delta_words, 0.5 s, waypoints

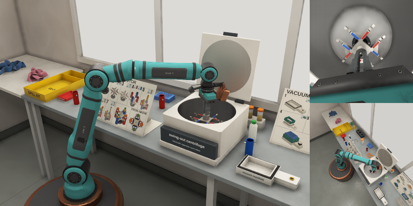R 246 784 1488, 0 100 0, -28 0 96, 11. Base. Camera 1773, -1 44 90, 100 3 0

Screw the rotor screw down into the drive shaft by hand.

R right 0 cw 75 close 11 B500500500
